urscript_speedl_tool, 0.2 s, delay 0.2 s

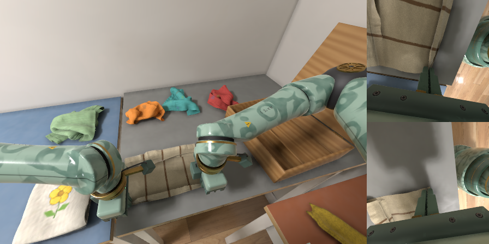R 63 443 176, -1 100 0, 23 0 -97, 2. L -156 443 121, 0 100 -1, 23 -1 -97, 2. Base. Head -14 46. Camera 456, 0 72 70, 100 0 0

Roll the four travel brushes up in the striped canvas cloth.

speedl(in_tool([-0.001, -0.021, -0.062, 0.00, 0.00, 0.00]), a=5) # right
rq_move(255) # right
speedl(in_tool([-0.004, -0.023, -0.065, 0.00, 0.00, 0.00]), a=5) # left
rq_move(255) # left
set_base([0.000, 0.000, 0.00])
set_head([0.00, 0.00])
